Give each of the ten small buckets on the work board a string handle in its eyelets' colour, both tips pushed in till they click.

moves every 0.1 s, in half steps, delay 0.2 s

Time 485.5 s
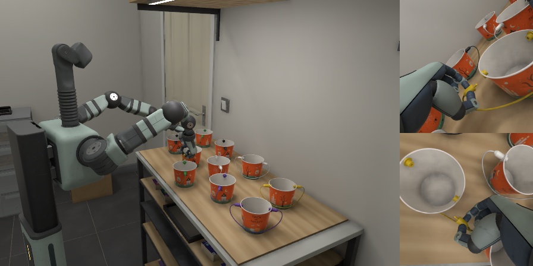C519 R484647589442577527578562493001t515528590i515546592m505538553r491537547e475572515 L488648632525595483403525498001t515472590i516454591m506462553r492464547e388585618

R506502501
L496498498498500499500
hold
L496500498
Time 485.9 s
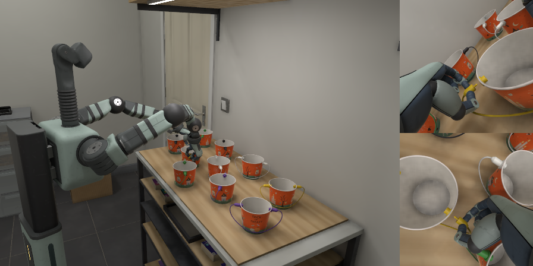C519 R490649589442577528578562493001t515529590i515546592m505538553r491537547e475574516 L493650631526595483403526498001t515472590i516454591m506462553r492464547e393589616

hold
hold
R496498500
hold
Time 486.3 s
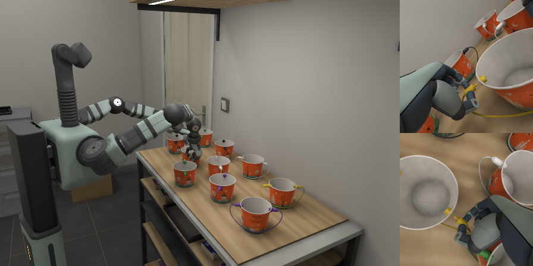C519 R490649589442577528578562493001t515529590i515546592m505538553r491537547e475574516 L493650631526595483403526498001t515472590i516454591m506462553r492464547e393590616

hold
hold
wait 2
R499498502498506499500 L496496496502502501500
R499498506497510501500 L495496493503502499500
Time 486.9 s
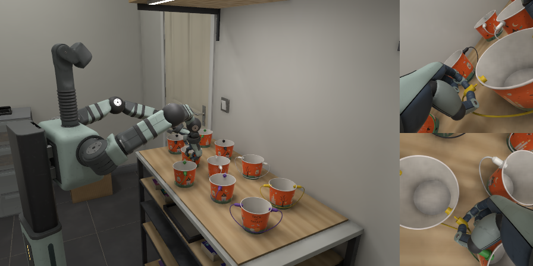C519 R489649589442577528578562493001t515529590i515546592m505538553r491537547e475574516 L493650631526595483403526498001t515472590i516454591m506462553r492464547e393590616

R498498508497506501500 L496498491
R499498506 L496500491
R499498506 L496498489
R498500508 L497498487
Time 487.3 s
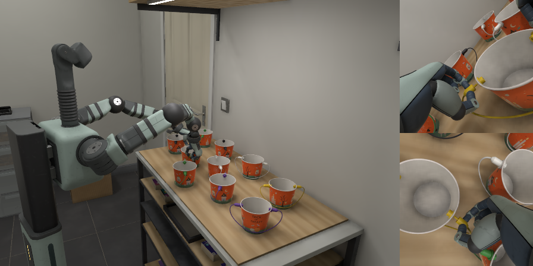C519 R490649590443577529578562489001t515529590i515546592m505538553r491537547e474574518 L493650630526595483403526499001t515472590i516454591m506462553r492464547e392589616

L497498487
R497498505
hold
hold
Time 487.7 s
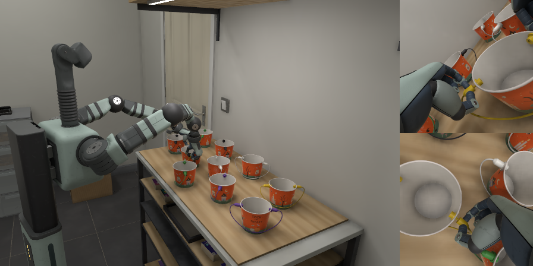C519 R490649591443577529578562489001t513529590i515546592m505538553r491537547e474575520 L493650629526595484403526498001t515472590i516454591m506462553r492464547e392588616

R496498504500500513500 L498500490500500487500
R496498507500500522500 L496500489498500477500
R496498507499500506500 L497500487499502493500
R496496509500498482500 L498502486500502518500
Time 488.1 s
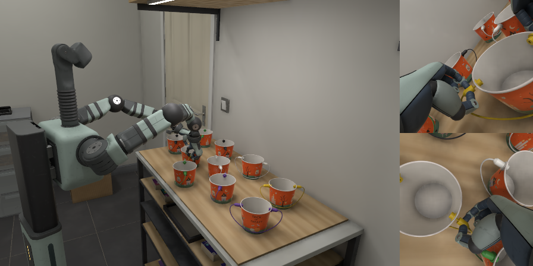C519 R490649592440575529576564488001t513529590i515547592m505538553r491537547e474576521 L493650629529594484404529498001t515472590i516454591m506462553r492464547e391588616

R495494506499498466500 L500500482501502534500
R496494507500498469500t505516492i504483487 L501500480500502531500
R496496507502500492500 L499500484498502508500
R496498507501500516500 L497502487499502484500
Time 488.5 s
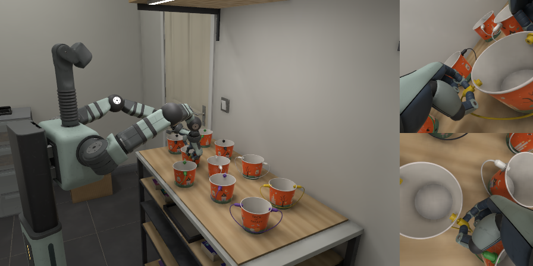C519 R490649592446579528580559487001t512529590i515547592m505538553r491537547e473574521 L493650629523596484403523498001t514472590i516454591m506462553r492464547e393587615

R496498509502498519500 L496502489498502481500
hold
hold
hold
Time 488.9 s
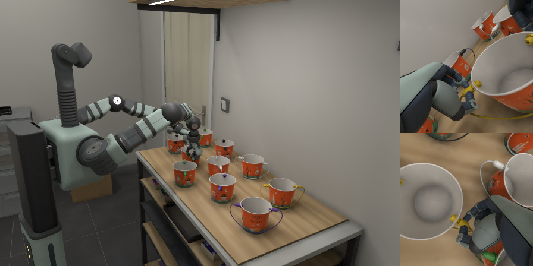C519 R490649592445578528579560487001t511529590i516546592m505538553r491537547e473575522 L493650628524596484403524498001t513471590i516453591m506462553r492464547e392587615

R497496505496502485500 L501502485499502515500
R496496507490502470500 L501504485498502530500t505486493
R495496506488502465500t507516491 L500504487497502537500
R495496506489504468500 L498502486497502532500
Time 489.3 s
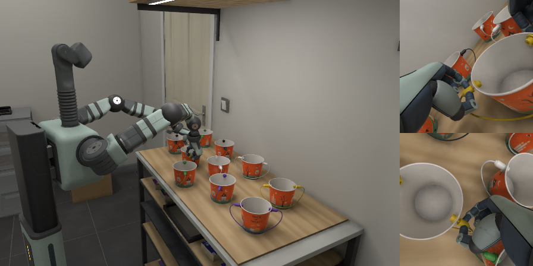C519 R490649593446580527580559487001t511529590i516546592m505538553r491537547e472574522 L493650628522596483403522498001t513472590i516453591m506462553r492464547e393587615

R496496509495502493500 L498502486498502508500
R496498509499500520500 L496502485498502481500
R497500510502500532500 L495502484496502467500
R497500510503500535500 L496500482496502464500
